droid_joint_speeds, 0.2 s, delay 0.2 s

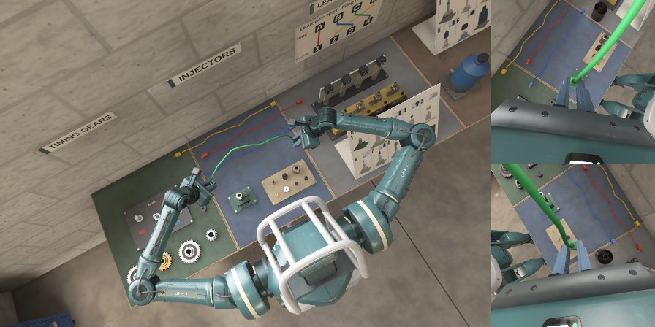R joints 94 63 -80 117 104 -74 -15, 428 -176 343, 18 43 -88, 94 -34 3, 14. L joints 96 66 -82 117 106 -70 -17, 434 182 347, 21 -48 -85, -93 -37 -2, 14. Torso joints 496. Base. Camera 54 41 1535, 31 -1 -95, -45 -88 -14

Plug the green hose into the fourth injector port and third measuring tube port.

[0.01, 0.00, 0.00, 0.01, 0.00, 0.00, 0.01, 1.00, -0.01, 0.02, 0.00, 0.01, 0.00, 0.03, 0.00, 1.00, 0.000, 0.000, 0.000, 0.00]
